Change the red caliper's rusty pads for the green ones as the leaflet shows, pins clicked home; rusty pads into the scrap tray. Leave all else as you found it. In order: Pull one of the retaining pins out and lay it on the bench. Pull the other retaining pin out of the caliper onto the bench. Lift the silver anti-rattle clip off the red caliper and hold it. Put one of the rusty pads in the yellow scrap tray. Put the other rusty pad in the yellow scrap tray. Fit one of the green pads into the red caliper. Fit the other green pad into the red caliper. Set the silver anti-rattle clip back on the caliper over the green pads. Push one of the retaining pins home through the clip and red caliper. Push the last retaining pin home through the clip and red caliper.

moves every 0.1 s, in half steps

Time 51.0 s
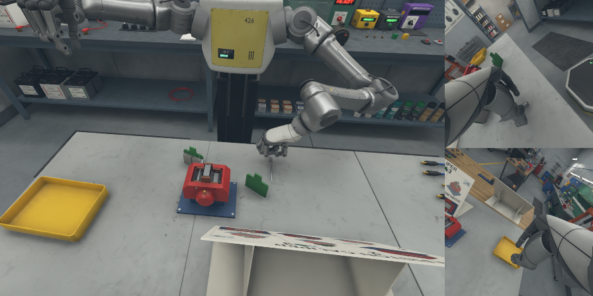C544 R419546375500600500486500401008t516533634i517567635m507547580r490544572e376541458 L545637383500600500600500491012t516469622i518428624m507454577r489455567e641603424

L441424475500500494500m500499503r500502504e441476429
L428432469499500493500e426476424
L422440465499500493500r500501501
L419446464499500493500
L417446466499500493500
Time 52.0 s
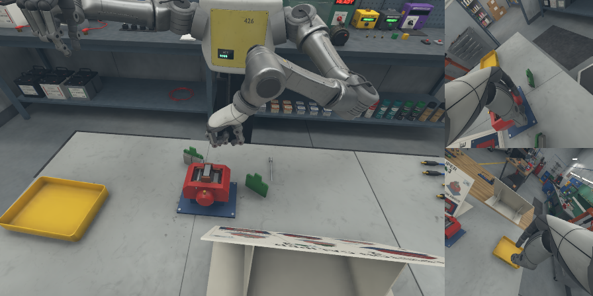C544 R418546375500600500486500401008t516533634i517567635m507547580r490544572e376541458 L504609364516599500598484490012t516469622i518428624m507453580r489457571e596585391

L416508470498500494500
L429528477496500495500
L458542486497500497500
L485546495
L500546500
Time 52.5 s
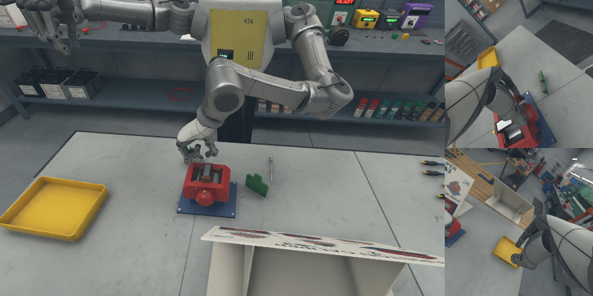C544 R418546375500600500486500401008t516533634i517567635m507547580r490544572e376541458 L488616358521598499597479490012t516469622i518428624m507453580r489457571e579584389

L504540502
L504522502
hold
L501500502
hold
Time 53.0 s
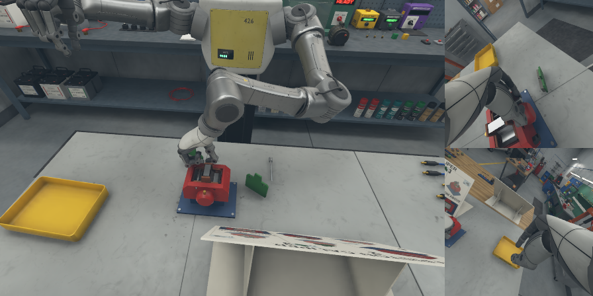C544 R418546375500600500486500401008t516533634i517567635m507547580r490544572e376541458 L488622358520598499597480491012t516469622i518428624m507453580r489457571e579587390

hold
L504498502
L505498503
L507498502
hold
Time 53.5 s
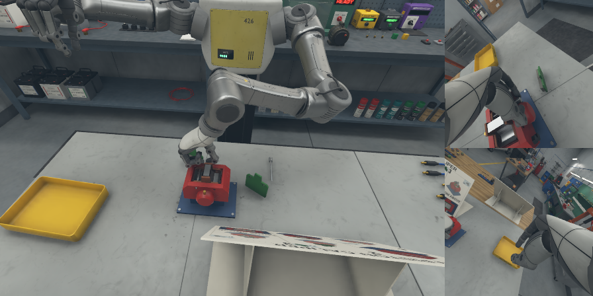C544 R418546375500600500486500401008t516533634i517567635m507547580r490544572e376541458 L489622358520598499597480491012t516469622i518428624m507453580r489457571e580587390

hold
hold
Lt500497500i500504500
Lt500496500i500505500
Lt501496500i501505500
Lt501496500i501505500
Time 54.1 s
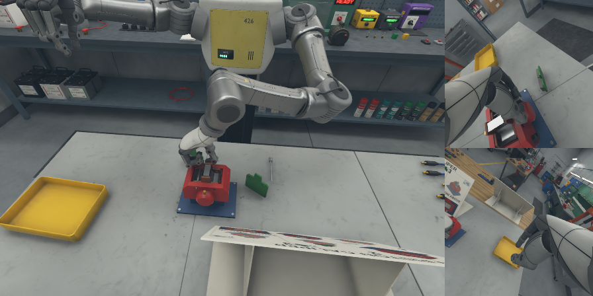C544 R418546375500600500486500401008t516533634i517567635m507547580r490544572e376541458 L489622358520598499597480491006t517466622i519433624m507453580r489457571e580587390

Lt501496500i501505500
Lt501496500i500505500
Lt501496500i500500499
Lt501496500
Lt500497499i501506498
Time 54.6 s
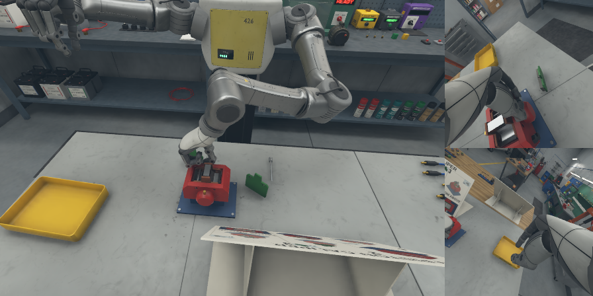C544 R418546375500600500486500401008t516533634i517567635m507547580r490544572e376541458 L489622358520598499597480491001t518460622i519434624m507453580r489457571e580587390

Lt501489496i503516494m500500497r500499497
Lt501482492i504523488r500500497
Lt502480490i504523486m500500496r500500497
Lt502479490i503523486m500500497r500500497
Lt502479491i504522487m500500497r500500497
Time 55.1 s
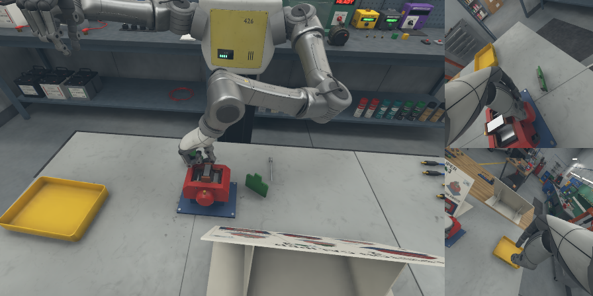C544 R418546375500600500486500401008t516533634i517567635m507547580r490544572e376541458 L489622358520598499597480491000t518460621i520438624m507453575r489456567e580587390

Lt502479491m500500497r500500497
Lt502479491m500500497r500499497
Lt502479491m500500497r500499497
L504496507t502479491m500500497r500499497
L505496515t502479491m500500497
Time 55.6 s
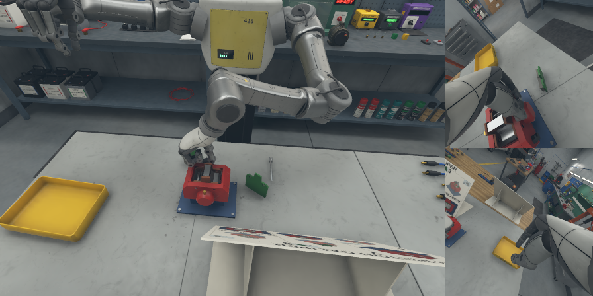C544 R418546375500600500486500401008t516533634i517567635m507547580r490544572e376541458 L489622358520598498597480491000t518459621i519437624m507452570r489455562e580587390

L505496530t502479491m500499497r500499498
L508496549t502479491
L508496562t502479491r500498499
L509498569t502480490
L510498579t502479490i505523486
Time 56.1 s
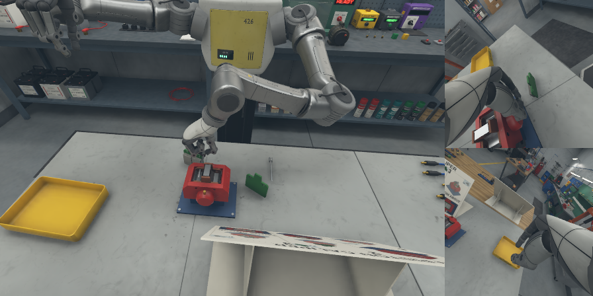C544 R418546375500600500486500401008t516533634i517567635m507547580r490544572e376541458 L490622369520598498598480491000t518459621i519437624m507452568r489453560e584590391

L511498591t502479490
L517506586500500503500t502479491
L528522571501500507500t502479491
L543546550503500513500t502479491
L561568524504500523500t502479491
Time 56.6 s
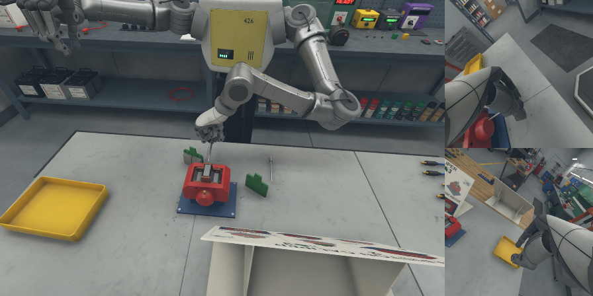C544 R418546375500600500486500401008t516533634i517567635m507547580r490544572e377541458 L497629387513599498599487491000t518459621i519437624m507452568r489453560e594600396

L560576509504500526500t502479491
L542570503503500521500t502479490
L523558502502500511500t502479490
L508546501501500504500t502479491
L501530502t502479491
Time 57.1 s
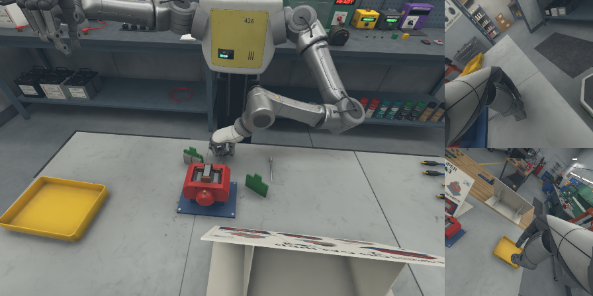C544 R418546375500600500486500401008t516533634i517567635m507547580r490544572e376541458 L504645388500600500600500491000t518459621i519438624m507452568r489453560e610614409

Lt502479491
Lt502479491
L503498500t502479491
Lt502479490
L501498502t502479490
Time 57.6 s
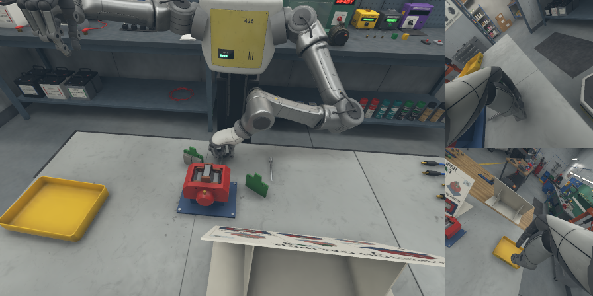C544 R418546375500600500486500401008t516533634i517567635m507547580r490544572e376541458 L504646388500600500600500491000t518459621i519438624m507452568r489453560e609614409

Lt502479491
Lt502479491
L500498503t502479491
Lt502479491
Lt501479491
Lt501479490
Lt501479490
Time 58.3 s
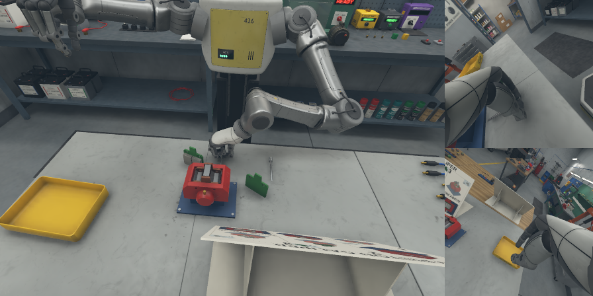C544 R418546375500600500486500401008t516533634i517567635m507547580r490544572e376541458 L503646388500600500600500491000t518459621i519438624m507452568r489453560e609614409

Lt501484493i504518490
Lt500495498i501506497
L501496502t500501500i500500501
Li500499500
hold
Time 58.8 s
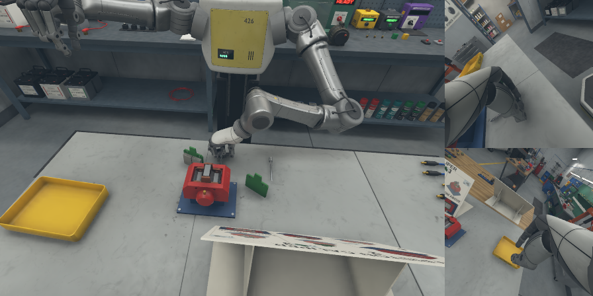C544 R418546375500600500486500401008t516533634i517567635m507547580r490544572e376541458 L503645388500600500600500491002t518462622i518436625m507452568r489453560e609614409

Lt500500499i500499499
Lt500502500i500498499
Lt499507500i499494499m500501504r500502503
L503494503t498508501i499493500m500501506r500503507
L503472500t499506501i499496500m500500506r500503507
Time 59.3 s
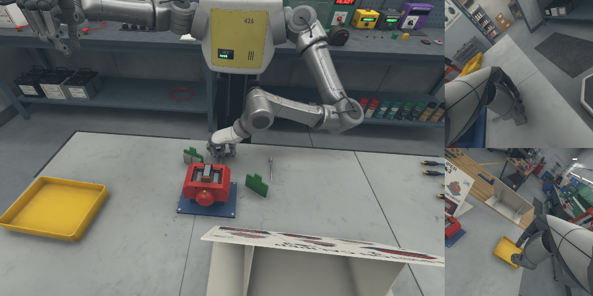C544 R418546375500600500486500401008t516533634i517567635m507547580r490544572e376541458 L503645388500600500600500491011t517469622i518429624m507453573r489456565e609614409

L500448494i500499500m500500507r500501506
L496424477m500500506r500500504
L492410460r500500503
L488408444
L486412435m500500501
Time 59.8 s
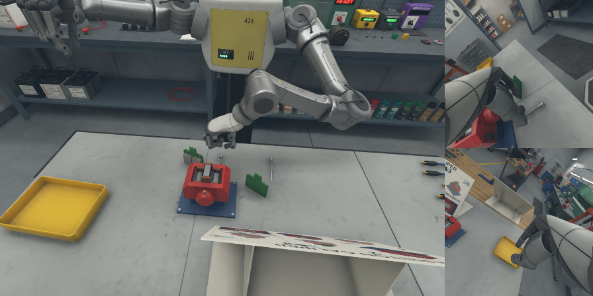C544 R418546375500600500486500401008t516533634i517567635m507547580r490544572e376541458 L501624378500600500600500491013t516470622i518429624m507453579r489456571e605602400

L484414429
L483418425
L482430418
L479446412
L480472409
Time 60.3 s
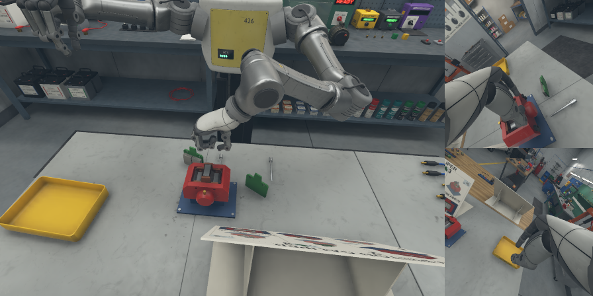C544 R418546375500600500486500401008t516533634i517567635m507547580r490544572e376541458 L495607356500600501600500490013t516470622i518429624m507453580r489456571e594586391

L481498414
L489524438
L497542469
L501548492
L504542502
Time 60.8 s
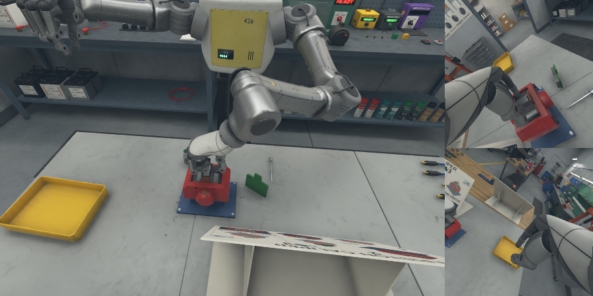C544 R418546375500600500486500401008t516533634i517567635m507547580r490544572e376541458 L493615344500600501600500491013t516470622i518429624m507453580r489456571e585585390

L504526505
hold
hold
L501498502
Lt500498500i500502500
Lt501495500i501505500
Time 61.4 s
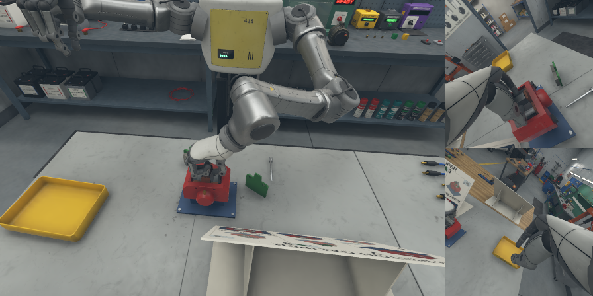C544 R418546375500600500486500401008t516533634i517567635m507547580r490544572e376541458 L493617344500600500600500491012t516470622i518429624m507453580r489456571e585587390

Lt501495500
Lt501495500i501505500
Lt501495500i500505500
Lt501495500i500505500
Lt500495498i500504498
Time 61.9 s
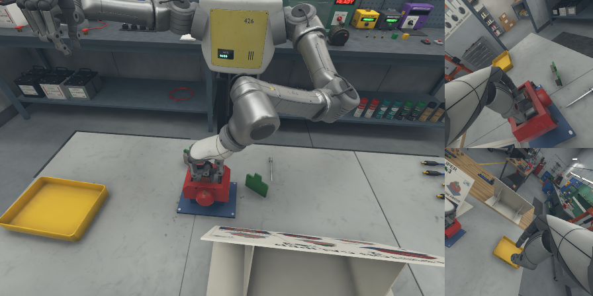C544 R418546375500600500486500401008t516533634i517567635m507547580r490544572e376541458 L493617344500600500600500491003t517464623i518435625m507453580r489456571e585587390

Lt501487495i502512493m500500497r500500498
Lt502479491i504520488r500500497
Lt502478490i504521487m500500496r500500497
Lt502477490i504521488m500500497r500500497
Lt502477490m500500497r500500497
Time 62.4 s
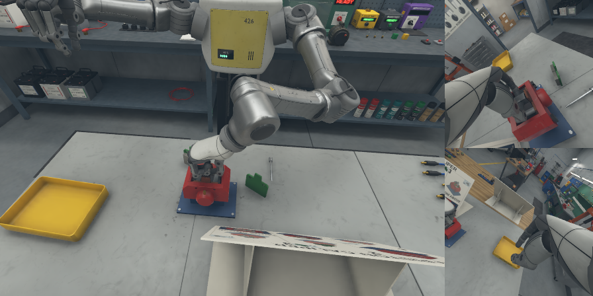C544 R418546375500600500486500401008t516533634i517567635m507547580r490544572e376541458 L493617344500600500600500491002t518463622i520436623m507453575r489456567e585587390

Lt503477490m500500497r500500497
Lt502477490m500500497r500499497
Lt503477490m500500497r500499497
R507500502 L503494503t503477490m500500497r500499497
R521506497 L503476503t503477490m500500497
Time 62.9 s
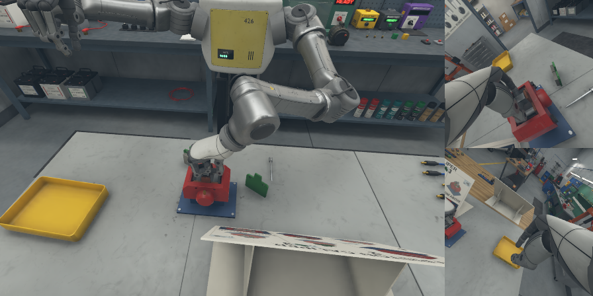C544 R419547375500600500486500401008t516533634i517567635m507547580r490544572e376541458 L493616345500600500600500491002t517463622i519436623m507453570r489455562e585587390

R542516493 L503456503t503477490m500499497r500499498
R566530488 L504442502t503477490
R586544481 L510438502t503477490r500499499
R594550477 L532440504t503477490
R595550476500498500500 L559442504t503477490
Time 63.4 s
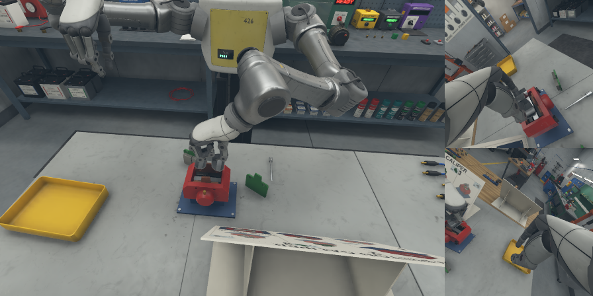C544 R438557370500600501486501401008t516533634i517567635m507547580r490544572e382544448 L497602345500600500600500491002t518463622i519436623m507452568r489454560e587580389

R597550474 L582452506t503477490
R596550473 L594464508t503477490
R592554468497498500500 L602478504t503477490
R587556467e556534436 L605488502t503477490
R585558464500498500500e554540440 L605502502t503477490
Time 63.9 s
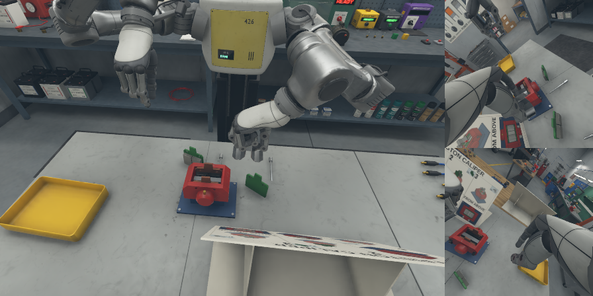C544 R462572361500600500488500401008t516533634i517567635m507547580r490544572e394550431 L522595346499600499600501491002t518462622i519436623m507452568r489454560e606578392

R583560465500496500500 L603512503t503477490
R583562468 L603516503t503477490
R583566473 L603522506t503477490
R581566477497498500500 L599520507t503477489
R578572483 L589520508t503477489
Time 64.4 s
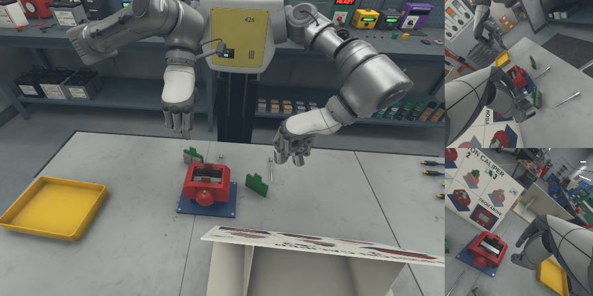C544 R484589353499600500490500401008t516533634i517567635m507547580r490544572e409558418 L548601346499600500600501491002t518462622i519436623m507452568r489454560e625581401

R568580486499498498500 L569516506t503477489
R553584491e543556479 L546510505t503477490
R530580495 L521506503t503477490
R513570499 Lt503477489
R501552502 Lt503477489
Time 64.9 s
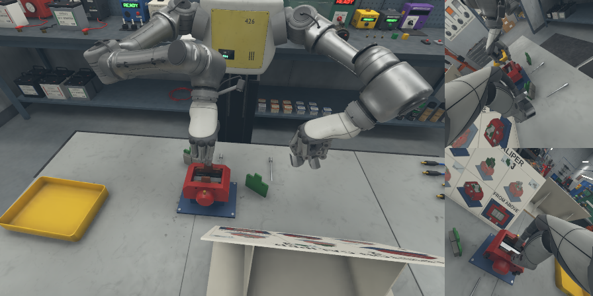C544 R494610351500600501490501400008t516533634i517567635m506547580r490544572e418570414 L557603347500600500600500491002t518462622i519436623m507452568r489454560e632582406

R498542504 L497496505t503477489
R497522503 Lt503477489
R500508503 Lt503477489
Lt503477489
Lt503477489
Lt503477489
Lt503477489
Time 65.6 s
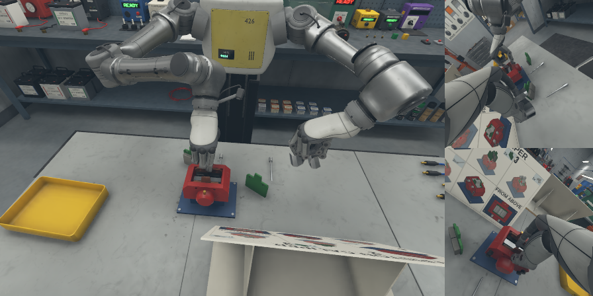C544 R494614351500600500490500400008t516533634i517567635m507547580r490544572e418573414 L557603347500600500600500491002t518462622i519436623m507452568r489454560e632582406

R495498504 L497498503t503477489
R493496504 L494498502t503477489
Lt503477489
R497498503 Lt503477489
Lt503477489
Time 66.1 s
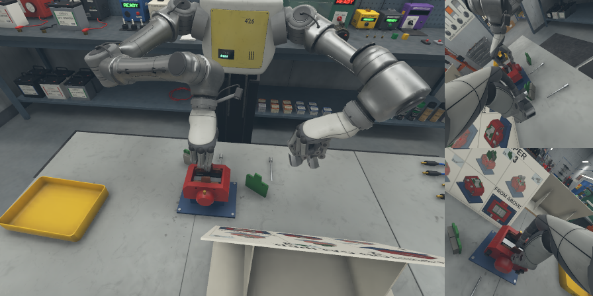C544 R493614351500600500490500400008t516533634i517567635m507547580r490544572e417573414 L556603347500600500600500491002t518462622i519436623m507452568r489454560e631582406

Lt503477489
Rt500502500i499500500 Lt503477489
Rt501505500i500497500 Lt503477489
Lt503477489
Rt501504500i500497500 Lt503477489
Rt501504500i500497500 Lt503477489
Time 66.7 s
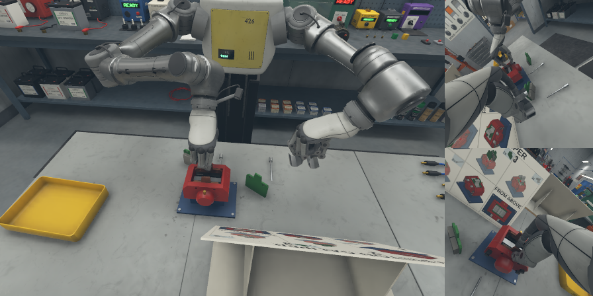C544 R493614351500600500490500400002t516538634i517564635m506547580r490544572e417573414 L556603347500600500600500491002t518462622i519436623m507452568r489454560e631582406

Ri500497500 Lt503477489
Rt500503500i500497500 Lt503477489
Rt500503500i500497500 Lt503477489
Rt500503500i500496500 Lt503477489
Rt501504500i500501500 Lt503477489
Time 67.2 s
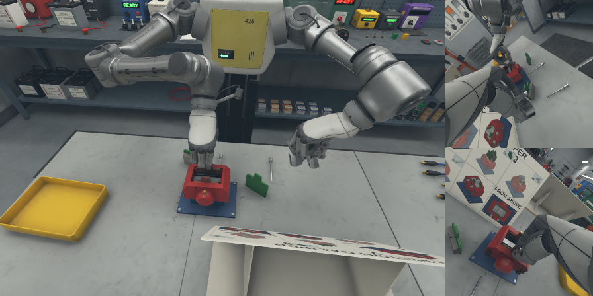C544 R494614351500600500490500400000t517542634i517561636m506547580r490544572e417573414 L556603347500600500600500491002t518462622i519436623m507452568r489454560e631582406

Rt500508497i501492497m500500499r500500499 Lt503477489
Rt502520491i504480491m500500497r500500497 Lt503477489
Rt503530485i506469484 Lt503477489
Rt503530485m500500497r500500497 Lt503477489
Rt503529485i504469483m500500497r500500497 Lt503477489
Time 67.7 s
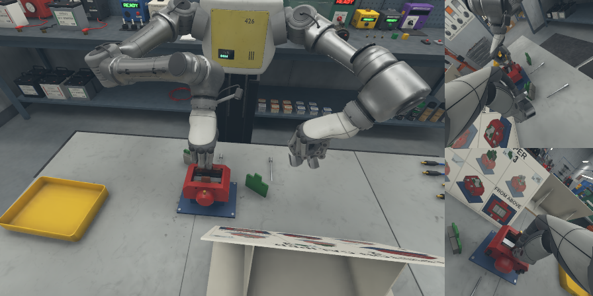C544 R493614351500600500490500400000t518545633i518559635m506547577r490544569e417573414 L556603347500600500600500491002t518462622i519436623m507452568r489454560e631582406

Rt503529485i505470484m500500497r500500497 Lt503477489
Rt503529485m500500497r500500497 Lt503477489
Rt503529486m500500497r500500497 Lt503477489
Rt503529486m500500497r500501497 Lt503477489
R498490504t503529485m500500497r500501497 Lt503477489
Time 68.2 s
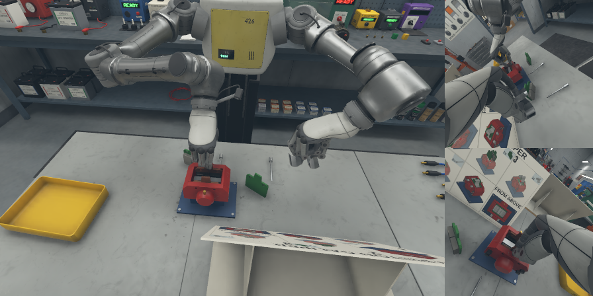C544 R494614351500600500490500400000t518545633i518559635m507547572r490544564e417573414 L556603347500600500600500491002t518462622i519436623m507452568r489454560e631582406

R498472504t503529485m500500497 Lt503477489
R500448503t504529485m500500497r499501498 Lt503477489
R500428503t504529485m500501497e505468493 Lt503477489
R500416503t504529486r499501499e505464493 Lt503477489
R497412503t504529486r500501499e509460492 Lt503477489
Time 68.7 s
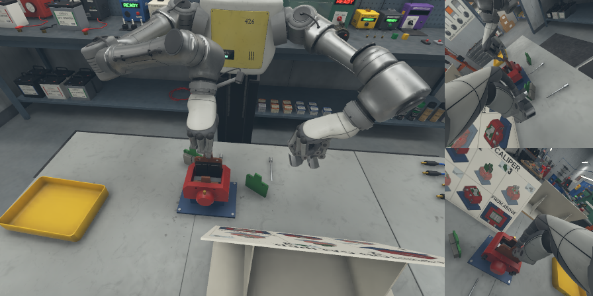C544 R494601351500600500490500400000t518545633i518559635m507548568r489546561e418566413 L556603347500600500600500491002t518462622i519436623m507452568r489454560e631582406

R484412500500502500500t504529486 Lt503477489
R455426494500506500500t504529485 Lt503477489
R426440490500510500500t504529486 Lt503477489
R403462489500512500500t504529486 Lt503477489
R390476487500512500500t504529486 Lt503477489
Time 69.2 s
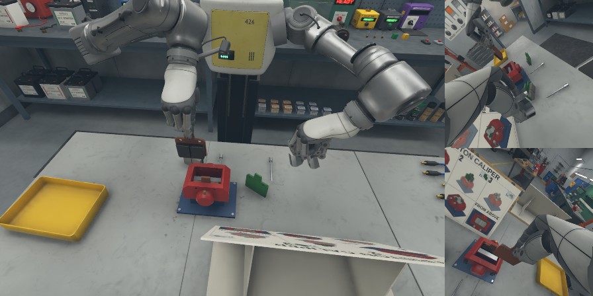C544 R480584349500600500484500401000t518545633i518559635m507549568r489547560e411556417 L556603347500600500600500491002t518462622i519436623m507452568r489454560e631583405

R388490486500510500500t504529486 Lt503477489
R386496485500510500500t504529486e449510536 Lt503477489
R388502486500512500500t504529486 Lt503477489
R389508488498512501500t504529486 Lt503477489
R390514489498512501500t504529486 Lt503477489
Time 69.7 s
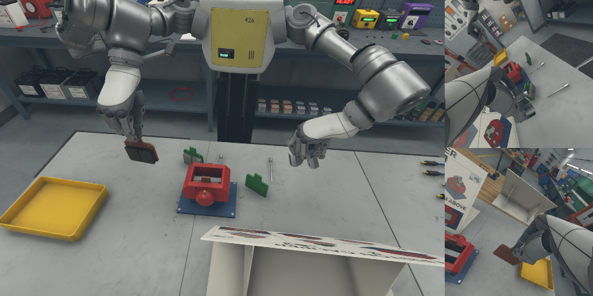C544 R450584344500600500475500403000t518545633i518559635m507549568r489547560e396557428 L556603347500600500600500491002t518462622i519436623m507452568r489454560e631582406

R387518489500512500500t504529486 Lt503477489
R390522489500512500500t504529486 Lt503477489
R391524491498512501500t504529486 Lt503477489
R393524492498510501500t504529486e474518531 Lt503477489i504521489
R393526492498510501500t504529486e477522528 Lt503477489
